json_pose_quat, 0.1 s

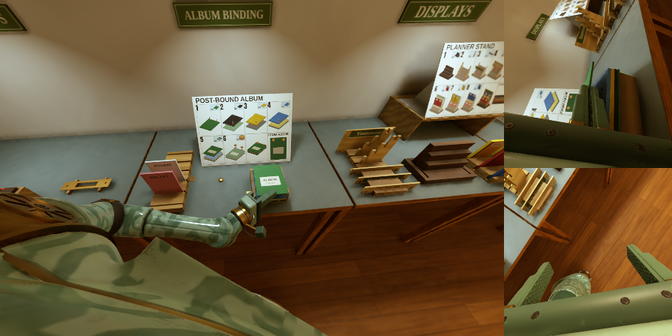R 304 -433 421, 42 -10 -90, -21 -98 1, 110. L 426 107 95, 92 -39 -6, -9 -6 -99, 2. Base. Head 26 49. Camera 112 34 590, 60 28 -75, 43 -90 0
{"right": {"position": [0.304, -0.433, 0.421], "rotation": [0.027, 0.970, -0.100, 0.222], "gripper": 0.110}, "left": {"position": [0.426, 0.107, 0.095], "rotation": [0.350, -0.429, 0.589, -0.589], "gripper": 0.002}, "base": [0.000, 0.000, 0.000], "head": [0.446, 0.851]}

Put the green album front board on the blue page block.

{"right": {"position": [0.305, -0.433, 0.421]}, "left": {"position": [0.426, 0.107, 0.091], "rotation": [0.348, -0.431, 0.589, -0.589], "gripper": 0.000}, "head": [0.444, 0.850]}
